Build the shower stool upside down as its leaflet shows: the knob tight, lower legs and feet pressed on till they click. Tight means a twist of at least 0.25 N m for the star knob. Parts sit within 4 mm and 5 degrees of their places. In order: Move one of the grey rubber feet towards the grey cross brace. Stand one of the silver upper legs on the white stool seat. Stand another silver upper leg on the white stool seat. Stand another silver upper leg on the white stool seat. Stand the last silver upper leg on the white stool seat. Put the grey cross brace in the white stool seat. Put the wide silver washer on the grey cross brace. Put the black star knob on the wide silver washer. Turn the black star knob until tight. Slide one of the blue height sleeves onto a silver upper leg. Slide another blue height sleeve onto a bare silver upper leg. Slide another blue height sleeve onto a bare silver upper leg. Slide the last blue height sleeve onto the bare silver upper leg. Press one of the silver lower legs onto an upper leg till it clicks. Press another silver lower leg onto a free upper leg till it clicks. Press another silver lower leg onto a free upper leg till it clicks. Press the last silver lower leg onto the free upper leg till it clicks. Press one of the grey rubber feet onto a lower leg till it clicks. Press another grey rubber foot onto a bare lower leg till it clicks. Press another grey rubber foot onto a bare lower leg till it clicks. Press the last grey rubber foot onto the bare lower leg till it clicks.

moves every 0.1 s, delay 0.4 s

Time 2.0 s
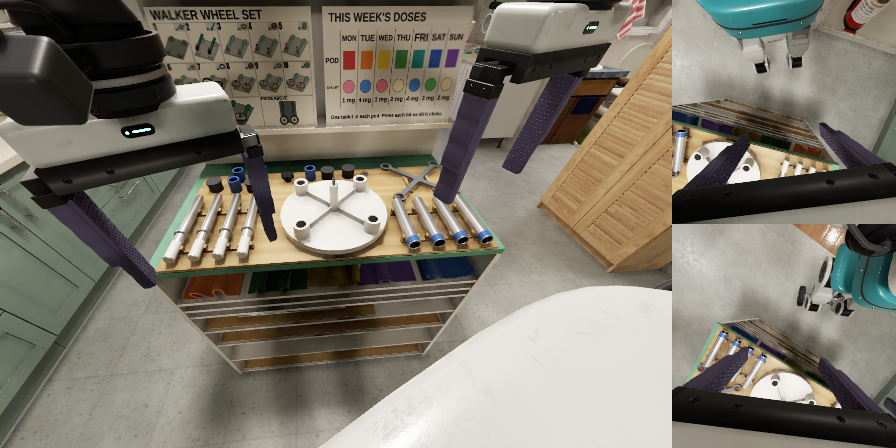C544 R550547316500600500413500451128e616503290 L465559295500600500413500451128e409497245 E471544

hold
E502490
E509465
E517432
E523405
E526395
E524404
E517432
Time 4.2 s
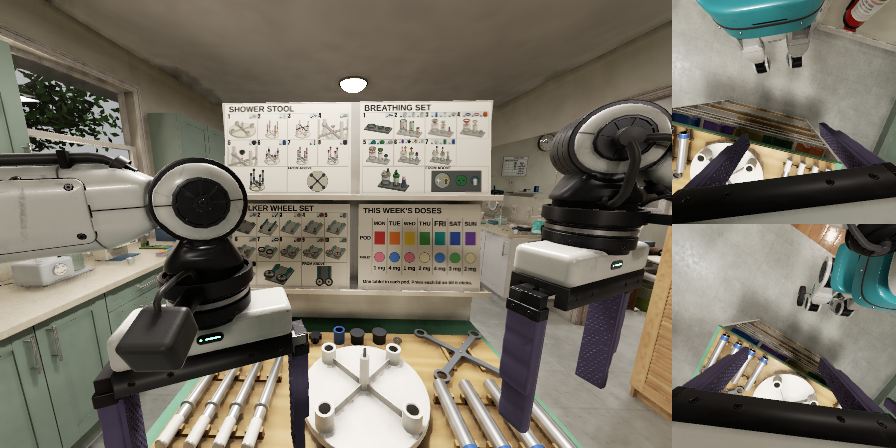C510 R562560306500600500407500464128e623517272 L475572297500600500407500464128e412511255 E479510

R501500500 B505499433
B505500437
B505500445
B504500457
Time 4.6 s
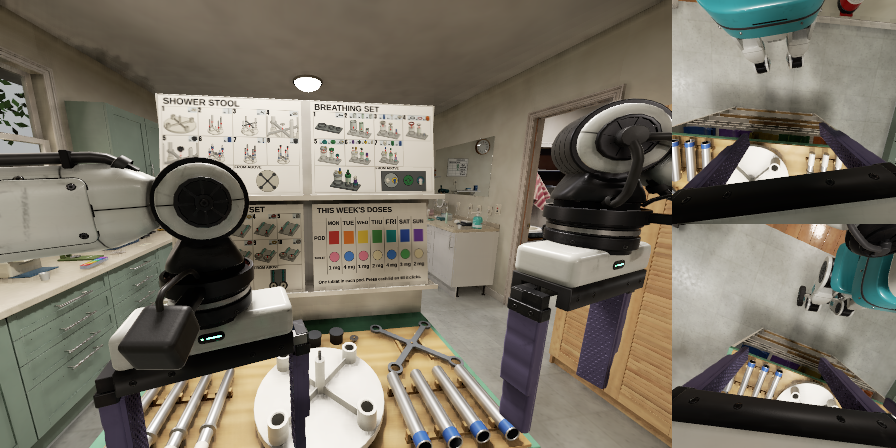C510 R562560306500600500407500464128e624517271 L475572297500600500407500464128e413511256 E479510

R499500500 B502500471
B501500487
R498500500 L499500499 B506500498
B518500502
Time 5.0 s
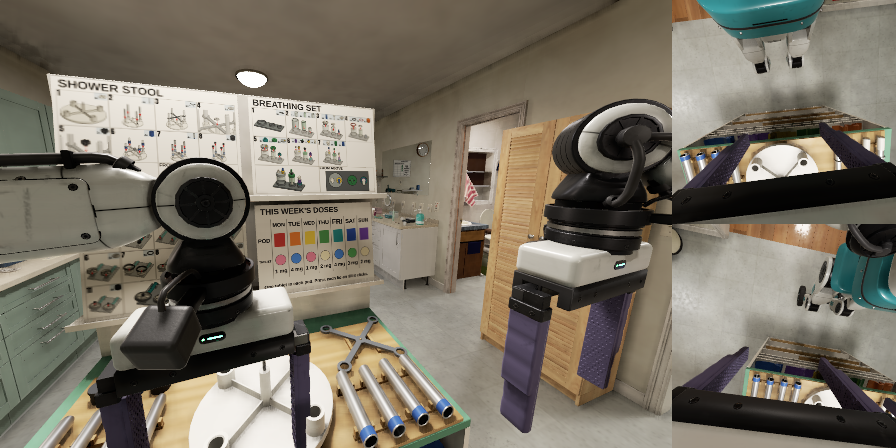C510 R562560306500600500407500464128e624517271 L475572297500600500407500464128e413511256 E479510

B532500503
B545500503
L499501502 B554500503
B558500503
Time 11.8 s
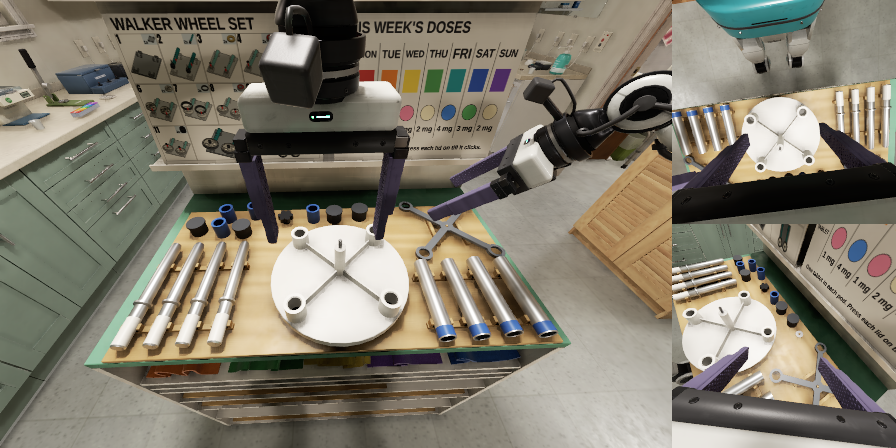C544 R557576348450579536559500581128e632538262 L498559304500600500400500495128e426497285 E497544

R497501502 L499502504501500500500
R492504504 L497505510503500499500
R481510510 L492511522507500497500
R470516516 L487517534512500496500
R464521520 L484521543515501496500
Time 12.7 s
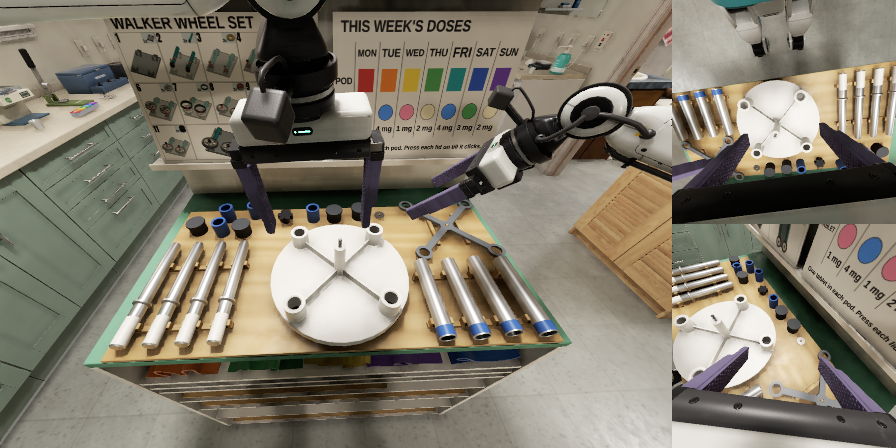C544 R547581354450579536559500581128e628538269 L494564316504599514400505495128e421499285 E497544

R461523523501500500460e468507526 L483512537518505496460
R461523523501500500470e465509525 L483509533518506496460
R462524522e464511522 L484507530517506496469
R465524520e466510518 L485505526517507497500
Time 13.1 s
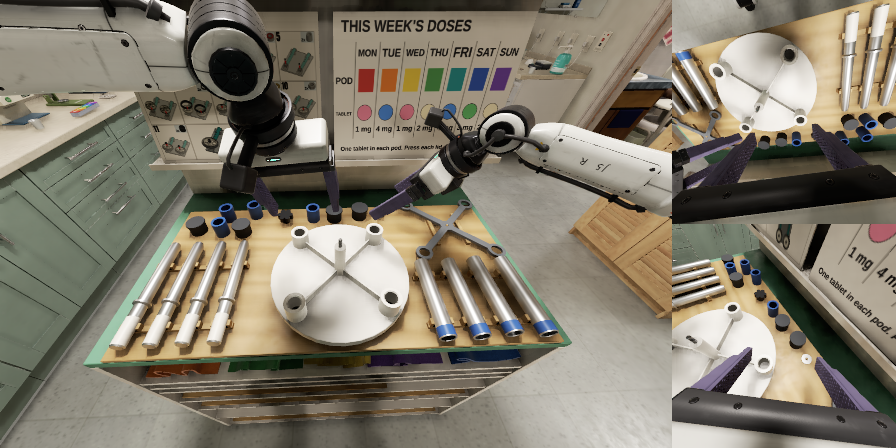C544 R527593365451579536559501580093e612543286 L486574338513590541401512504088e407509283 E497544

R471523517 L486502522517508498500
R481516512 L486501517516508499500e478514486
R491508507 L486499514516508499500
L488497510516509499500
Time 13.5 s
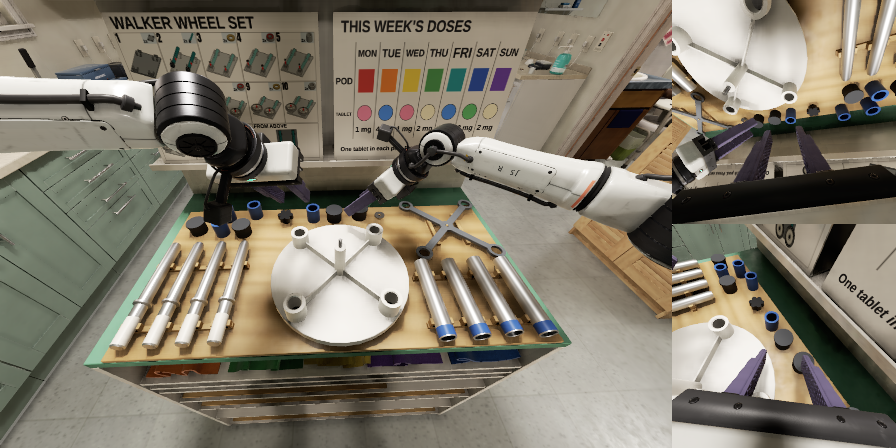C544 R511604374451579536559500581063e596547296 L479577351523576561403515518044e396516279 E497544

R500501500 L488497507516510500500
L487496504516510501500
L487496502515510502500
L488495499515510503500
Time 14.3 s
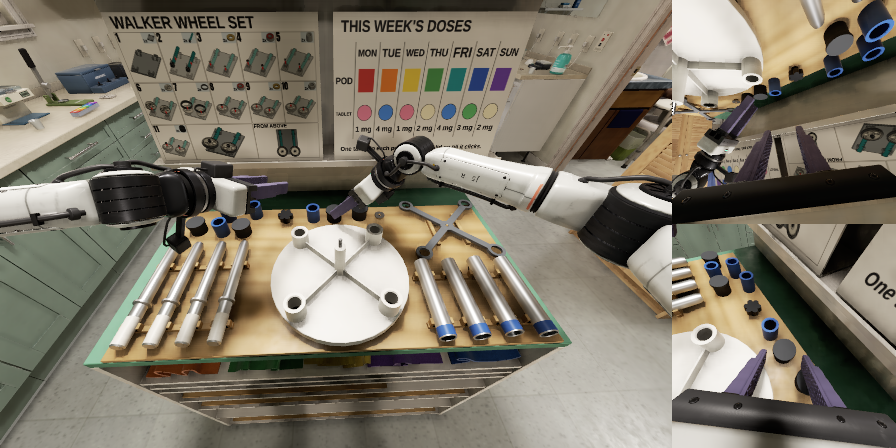C544 R505609377451579537559500580063e590549299 L468575358542544579412500547044e379530265 E497544

L484500489512511507500
L482501488512511508500
L481503487511512509500
L479505487510512510500
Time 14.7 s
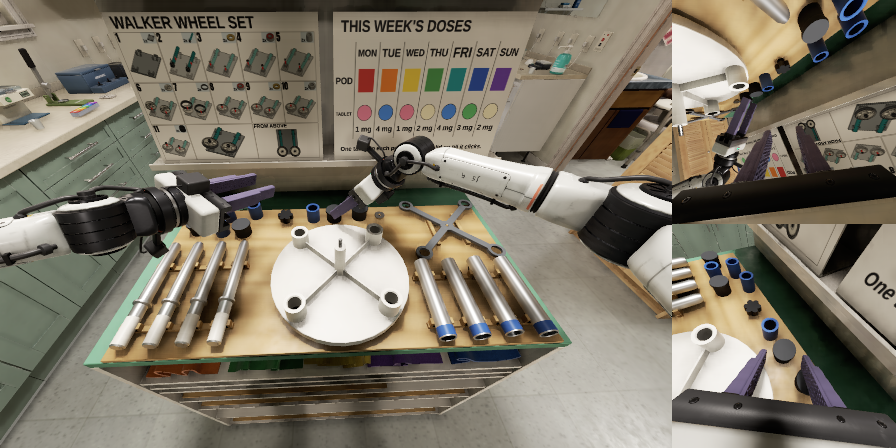C544 R505609377451579537559500580063e590549299 L462574355553531579421482559044e372536255 E497544

L477505487510511510500
L474506487509511510500
L471506487508511511500
L469506487507512512500
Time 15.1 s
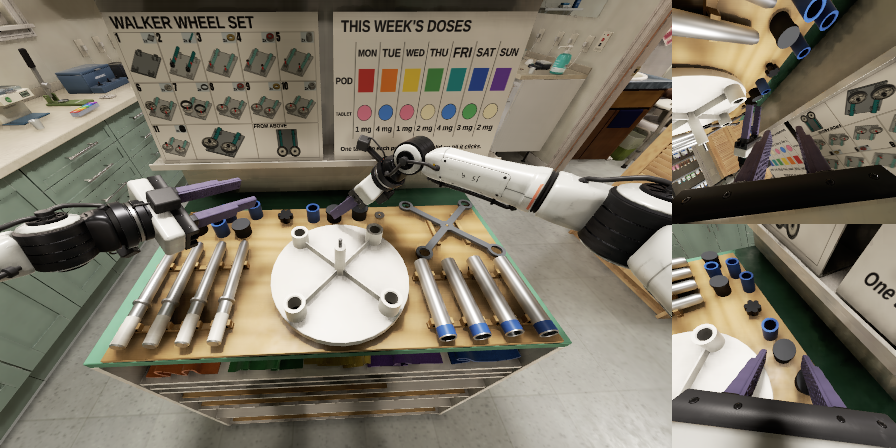C544 R505609377451579537559500580063e590549299 L454575350563525574437461567044e368539243 E497544

L467506486507512512500
L466504486507512512500
L466502487506512512500
L468500488505511512500
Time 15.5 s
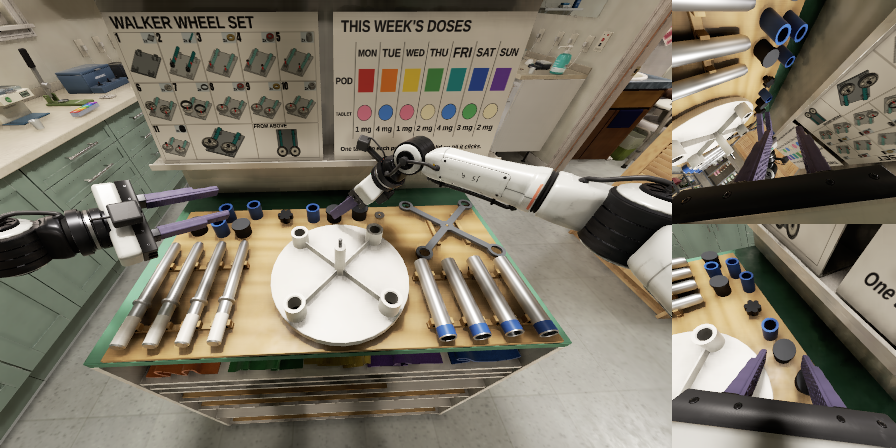C544 R505609377451579537559500580063e590549299 L440578343571528564460441570044e365539232 E497544

L473499490504510510500
L482499494503507506500
L491500497502503503500
L497500499500501502500
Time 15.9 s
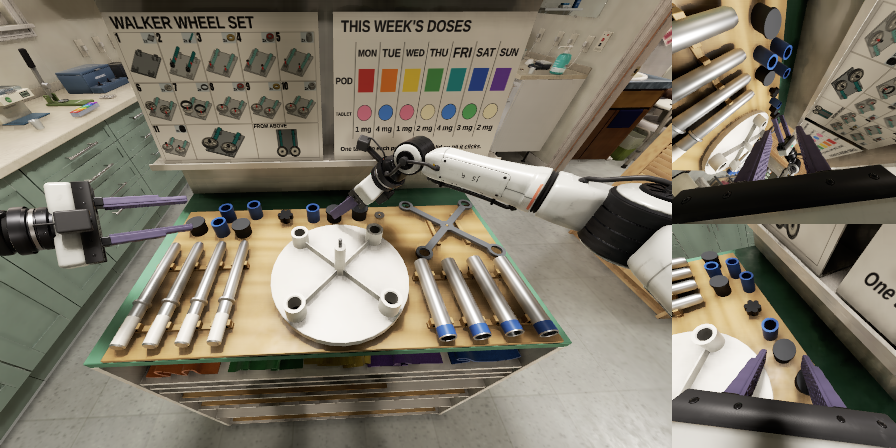C544 R505609377451579537559500580063e590549299 L425579337576536554484429569044e365538227 E497544

hold
L500499500500500500500
L500500500
hold
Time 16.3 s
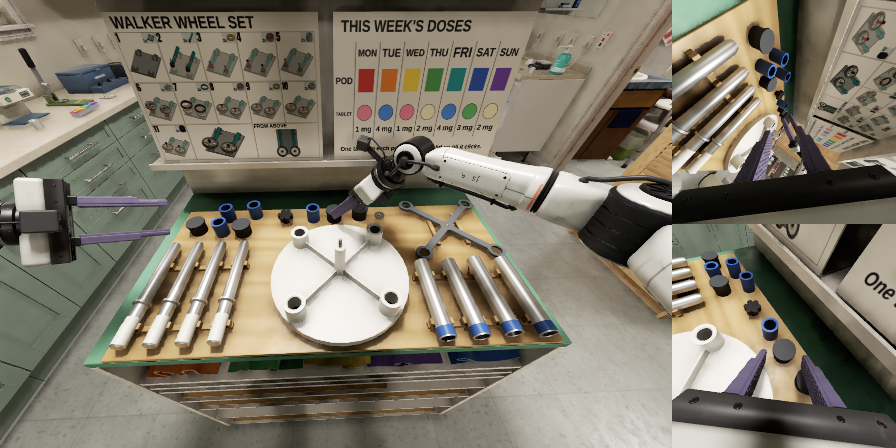C544 R505609377451579537559500580063e590549298 L420579335577539550493426567044e365538227 E497544

hold
R498503502
R495507504
R491514507
R488518509
R489518508
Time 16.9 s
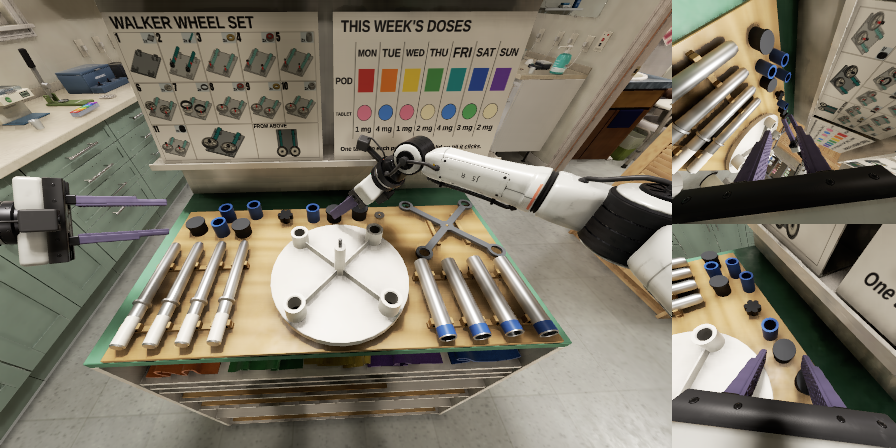C544 R505609378451579537559500580063e590549299 L420579335577539550494426567044e365538227 E497544

R491515506501500500460
R494509505501500500460
R497505503500500500460
R499502501500501500460
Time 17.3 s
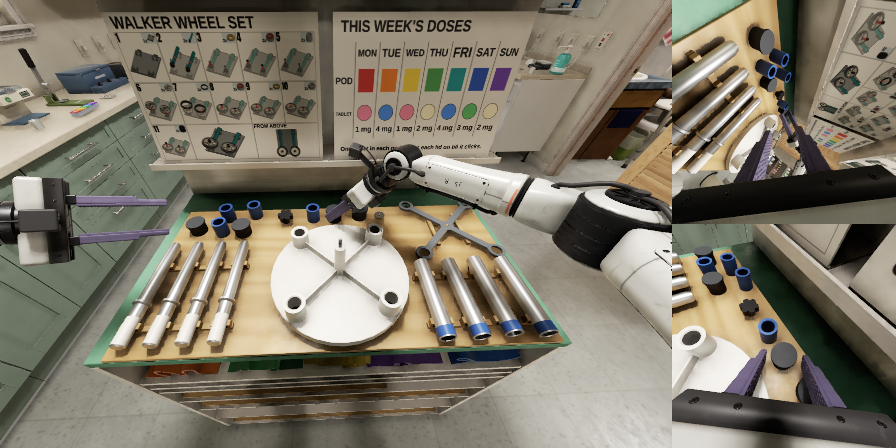C544 R501615381451579536559500581063e585552300 L420579335577539550494427568044e365538227 E497544

R500502500500501500490
R500502500500500500490
R500502500500500500490
hold
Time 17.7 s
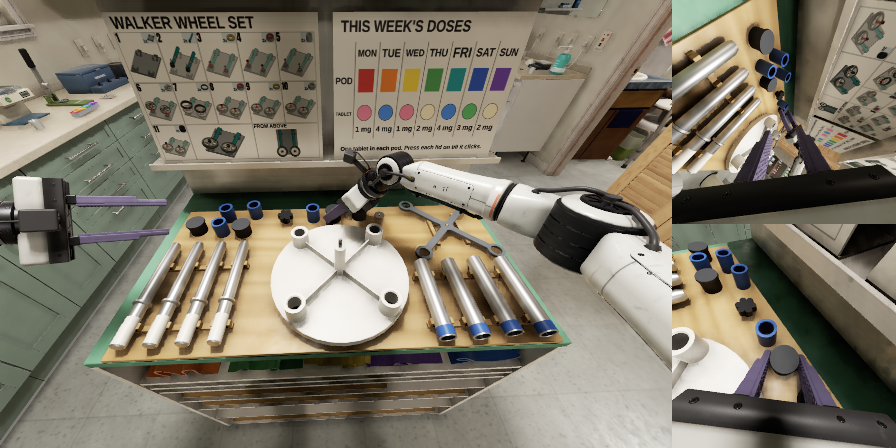C544 R499618382451579537559500580048e580555301 L420579335577539550494426567044e365538227 E497544

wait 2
R500499500 L500501500500501501500
R501494500 L500501500500503502500
R506482498500503500500 L499503499500506506500
R514472495500506500500 L498505497499509510500
R528471491500509500500 L497507496499512512500
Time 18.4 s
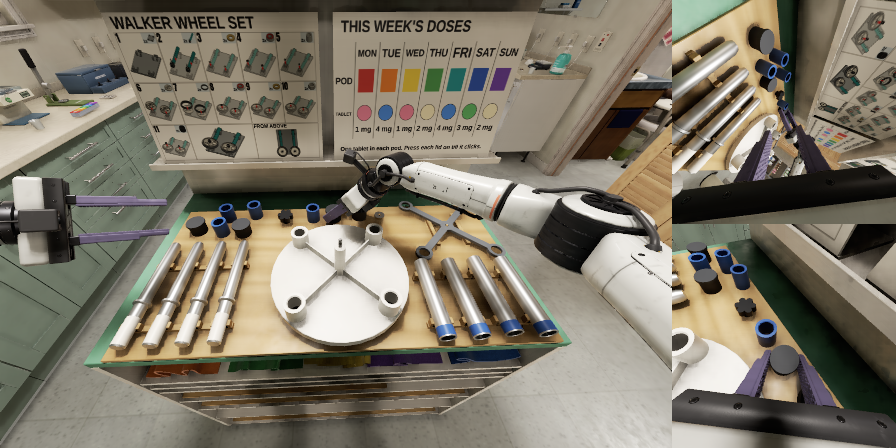C544 R499618382451579537560500580047e580554301 L420579335577540550494426568044e365538228 E497544

R539477488499511500500 L495510496499513513500
R547488488499513500500 L494512496499513514500
R551498489499514500500 L493512496499513514500
R552507488500514500500 L493513497499513514500
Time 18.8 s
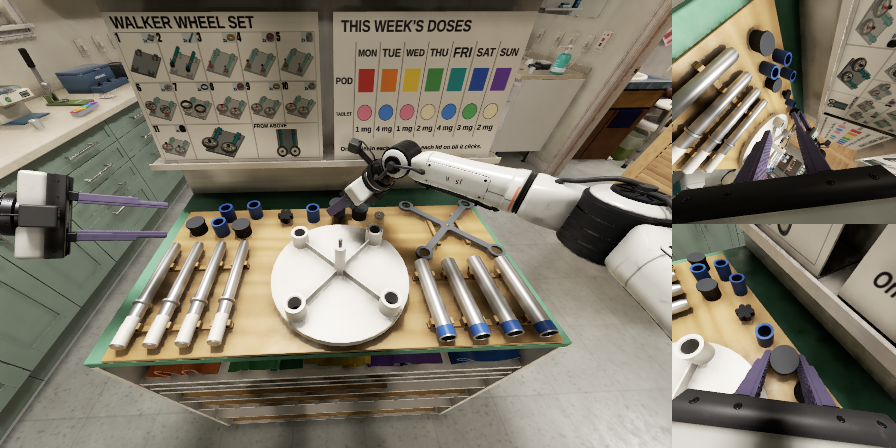C544 R505608380454579542567499575047e589548299 L419581334577550539513427568044e365537233 E497544

R551513488500514500500 L493513497499513514500
R546517487499513500500 L492514496499513514500
R540519488499511500500 L491514496499513514500
R529518490500509500500 L491513496499513514500
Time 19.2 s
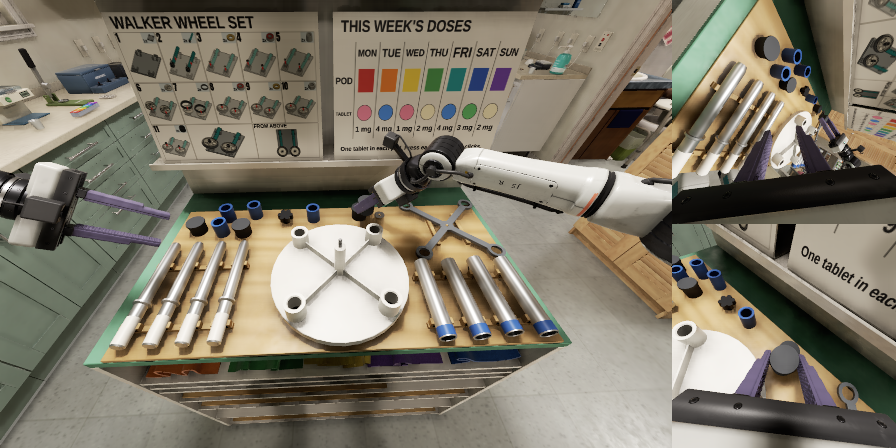C544 R527606375464579550581500559047e606546290 L416586332571566523541434563044e367535242 E497544

R519516493500507500500 L491513497499513514500
R510513496500505499500 L491513497499513514500
R504509498 L490513497499513514500
R501505499500501500500 L490512497499513513500
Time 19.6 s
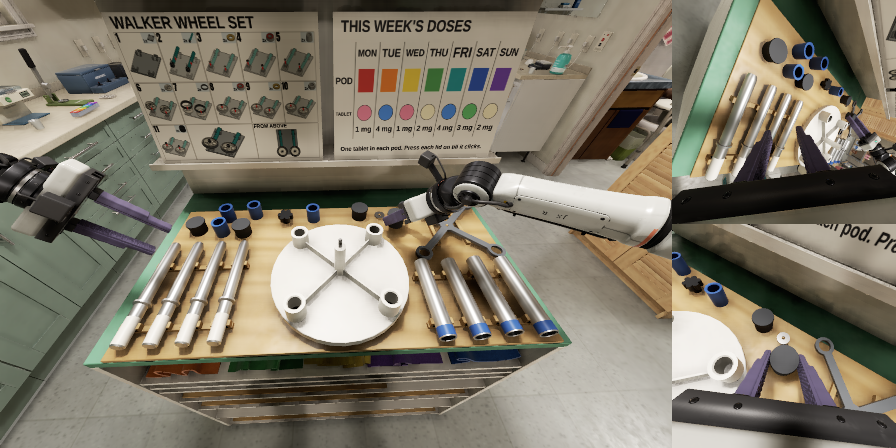C544 R543613370472579555589500546047e615548283 L412592331561579510563445555044e369533248 E497544

R500502500 L490512497499513513500
R500501500 L490513497499513514500
L490513498499513514500e509492514
Re500496501 L490512498499514514500
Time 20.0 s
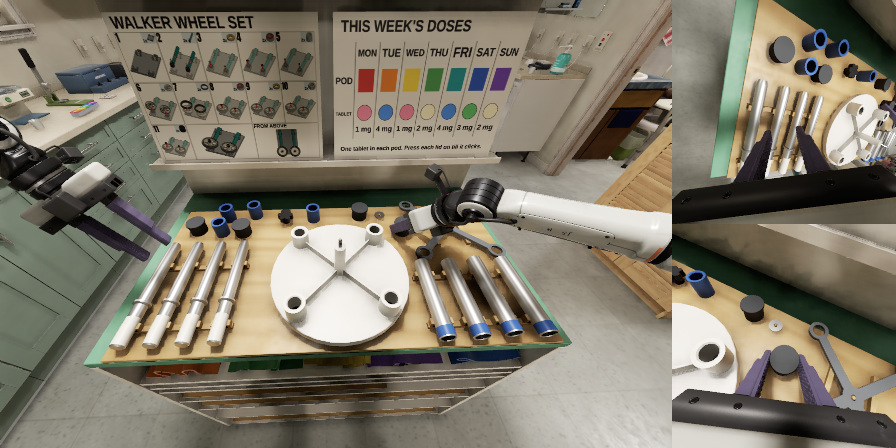C544 R547618369476579557592500540047e618550280 L408598329542591497584463539044e373530256 E497544

L490511498499513514500
L492511498499512513500
L494509498499511511500
L497506499499507507500
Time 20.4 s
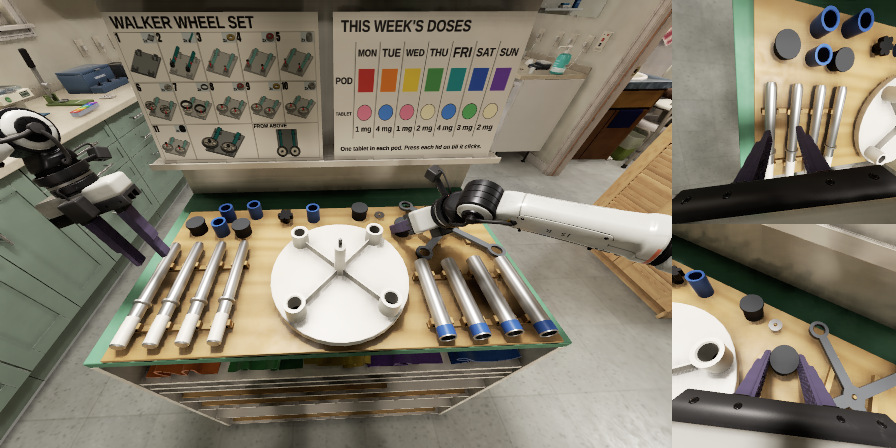C544 R547618369476579557592500540047e618549280 L403603328520597489596482520044e377527262 E497544

L498503500500503504500
L499502500
hold
L500500500500500500500
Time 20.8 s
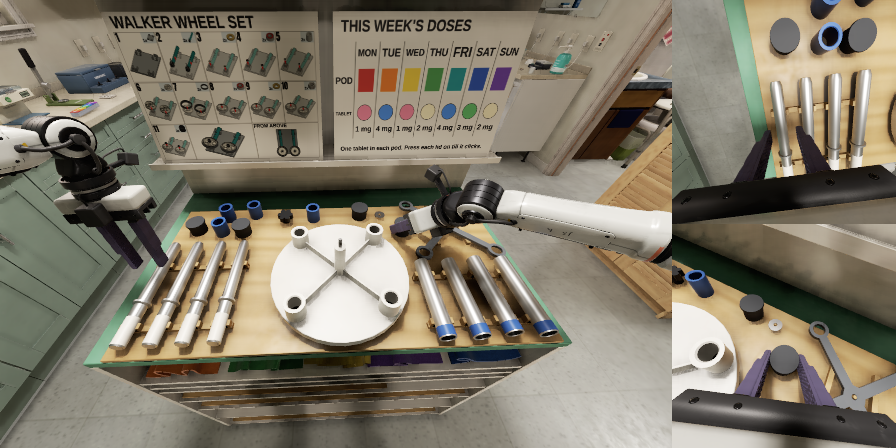C544 R547618369476579557592500540047e618549280 L400607327503599486600497505044e379526265 E497544

hold
hold
R500500500500500500517
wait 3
R500499500 L500502500
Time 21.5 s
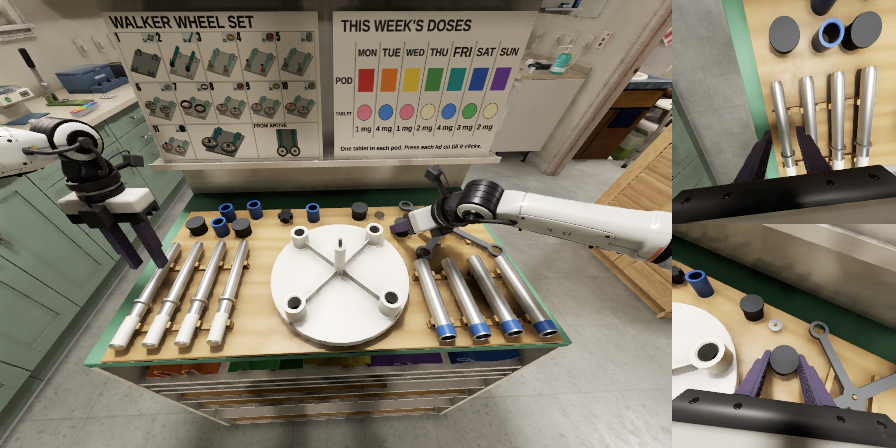C544 R547618369476579557592500540047e618549280 L400608327501599486600500504044e380526265 E497544

R501498499 L500506499
R502493496 L500513498
R504488491 L499521497
R505484489 L499523497
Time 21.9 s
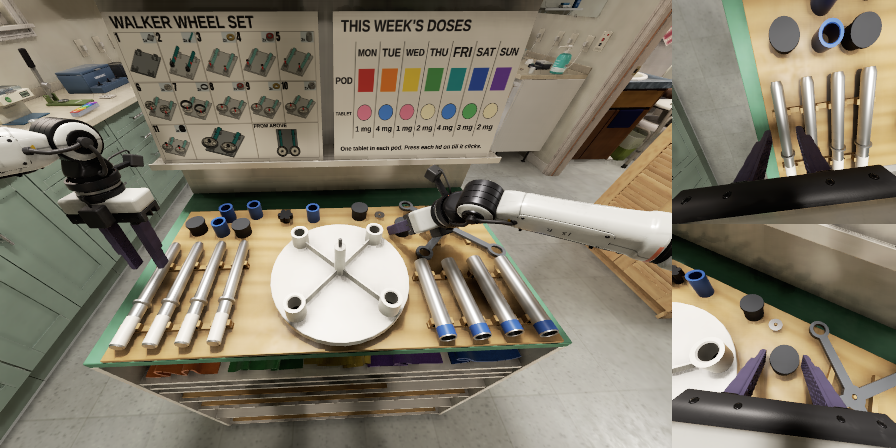C544 R547618369476579557592500540064e618549280 L400608327501599486600500504044e380526266 E497544

R505483488 L500521497
R504487490 L500515498500500500460
R502492494 L500509499500500500460
L500504500500500500460
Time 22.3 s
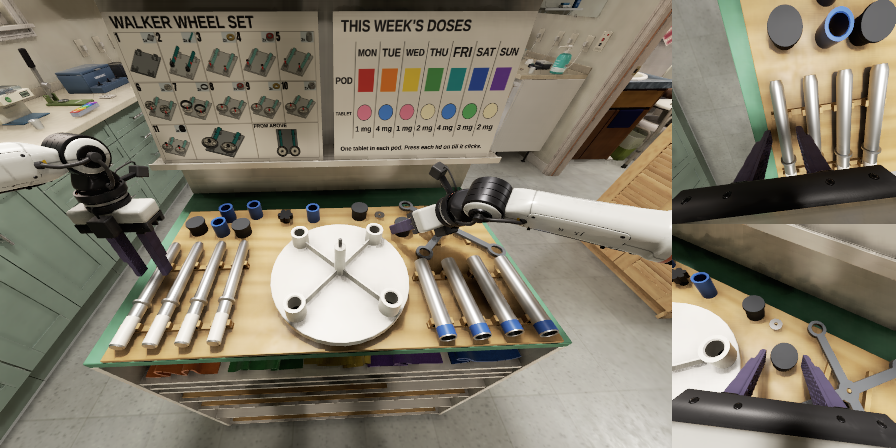C544 R549614365476578557592500540064e621547278 L400616326501599486600500504044e379529266 E497544

L500502500
R500500500 L500500500500500500464
hold
hold
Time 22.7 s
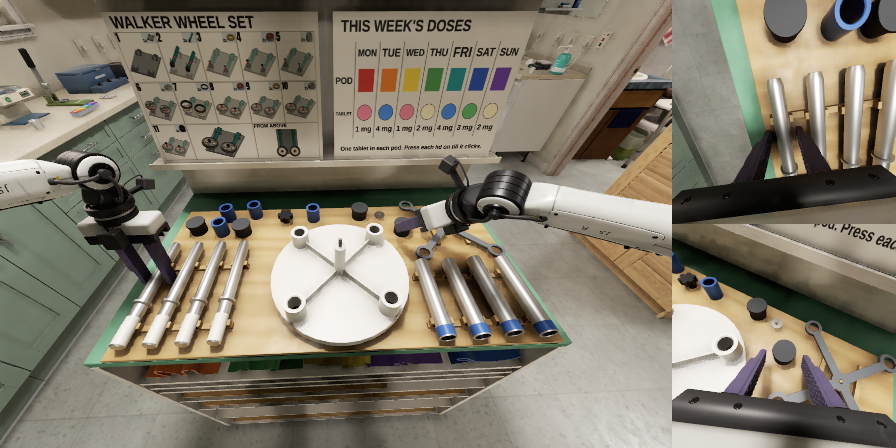C544 R550609362476578557592500540064e623546275 L400620326501599486600500504036e379531266 E497544

L500500500
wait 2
R500500500499499499500 L500498500
R501500500499496499500 L500493500
R502501500498492497500 L502484501501501499500
R504501499497488495500 L507475502503502498500
R506500500496485494500 L518470505506504496500
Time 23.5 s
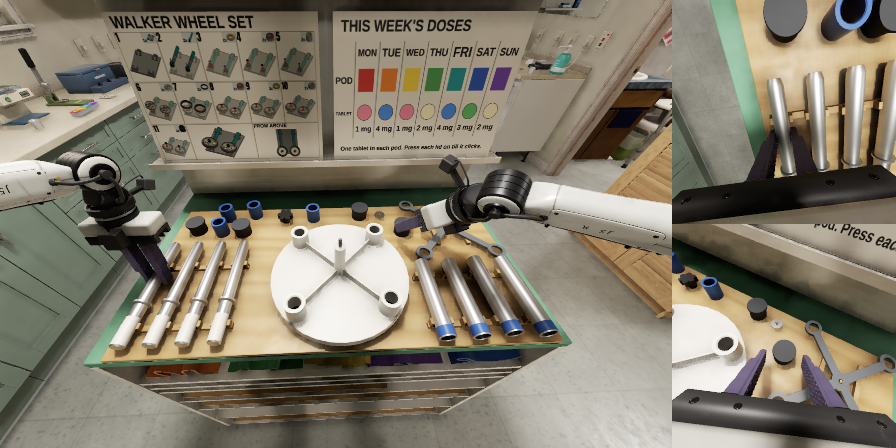C544 R550609362476579557592500540064e623545275 L400620326501599486600500504024e379531266 E497544

R510500502496484493500 L529470508509507493500
R512501503496483493500 L540472512511509491500e497491493
R514500503495483493496 L546475513512510490500e499492496
R516500504495483493500 L550478513512510490500e500494498
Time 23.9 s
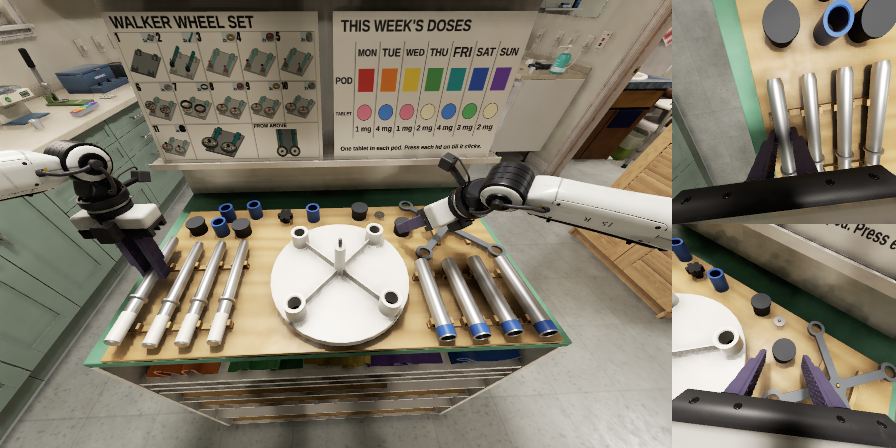C544 R551610362473582550585496553064e622544276 L402612326503599490600498502024e378528263 E497544

R518501504496483493500 L549480513512510490500
R519501505496483493506 L548481513513510490500
R519501505496483492500 L547482512513510490500
R520500505496483492500 L545483512513510489500
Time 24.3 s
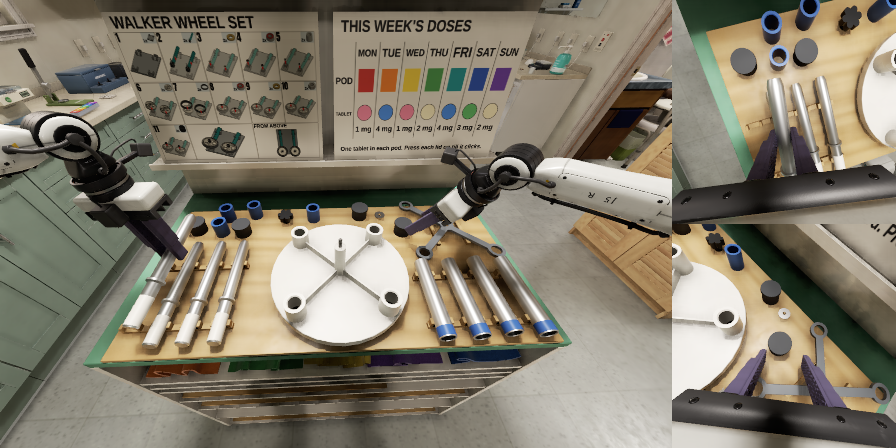C544 R557610363470588536568493573064e620542279 L420600331515599506598486486024e377525261 E497544

R521500505496483492500 L544484511512511489500
R521501506496483493500 L543484511512510490500
R521502506495483493500 L542484511513510490500
R520501506496483492500 L541485510513510490500e503502505
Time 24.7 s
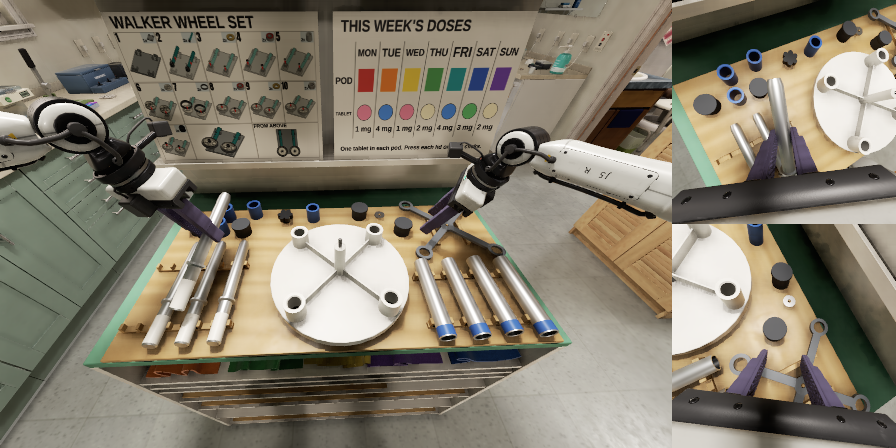C544 R565610365472593523546492588060e616542283 L442592337531593521592477468024e377525262 E497544

R518501505496483492500 L540485509513510490500
R515501504496485493500 L540485509513510490500
R511501502497487494500 L541485509513510490500
R506501501498491495500 L541485509513510490500
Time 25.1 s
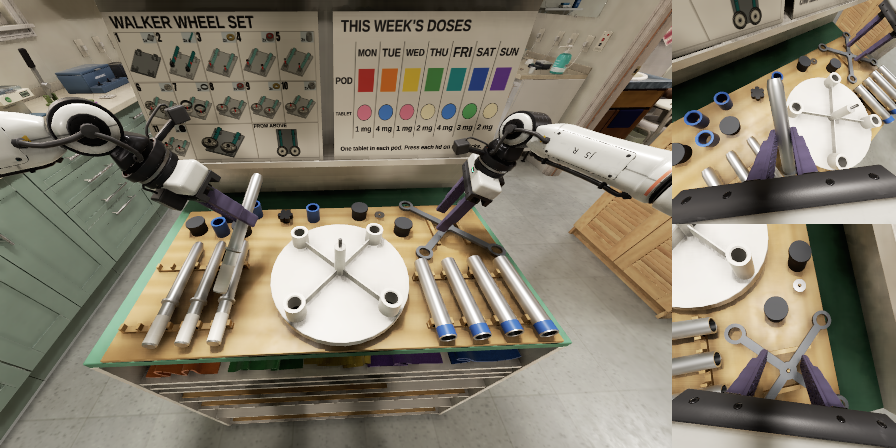C544 R573611368477597511524494597060e610541288 L458586341546583530583472451024e378527264 E497544

R503500500499495497500 L541485508513510490500
R501500501 L541485508512510490500
L542485507512510490500
L543485507513510490500
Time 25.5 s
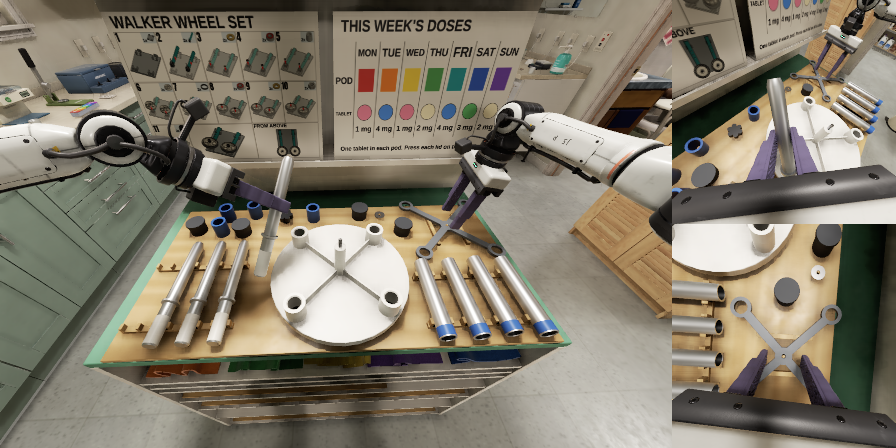C544 R580611369486599501499499600060e600540295 L479579346565567537568472432024e382531269 E497544

L543486507513510490500
L544487507513510490500
L544488507513510490500
L541489506512509490500
